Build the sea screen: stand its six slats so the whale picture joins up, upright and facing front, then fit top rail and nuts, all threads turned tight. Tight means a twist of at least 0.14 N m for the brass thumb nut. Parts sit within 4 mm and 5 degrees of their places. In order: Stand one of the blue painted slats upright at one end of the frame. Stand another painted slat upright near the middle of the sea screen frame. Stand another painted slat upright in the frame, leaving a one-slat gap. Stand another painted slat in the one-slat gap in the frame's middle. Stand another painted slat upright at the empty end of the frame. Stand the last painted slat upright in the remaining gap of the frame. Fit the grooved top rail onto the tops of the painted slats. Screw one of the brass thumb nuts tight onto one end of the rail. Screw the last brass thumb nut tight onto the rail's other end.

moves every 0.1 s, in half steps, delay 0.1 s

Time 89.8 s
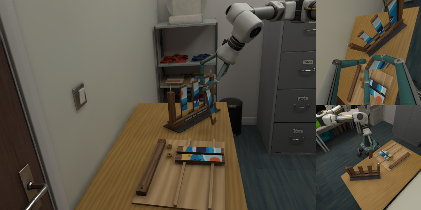C522 R544586515451581533571559461029t500486696i523507698m476507698e651521543

R486500612517534530500
R480500606516530527500
R474502599513526522500
R468502586509518516500
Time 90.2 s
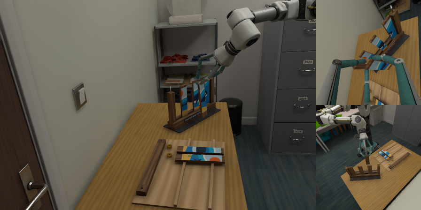C522 R541586534447569550552573455029t500486696i523507698m476507698e655519544

R461502575507512511500
R462502561
R466500545
R474498529
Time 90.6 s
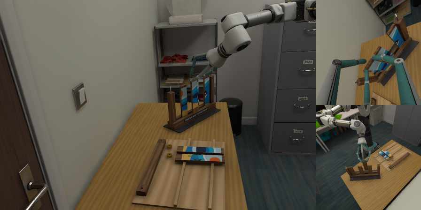C522 R535587548447563557543578454029t500486696i523507698m476507698e653520544

R485498518
hold
hold
R501496498
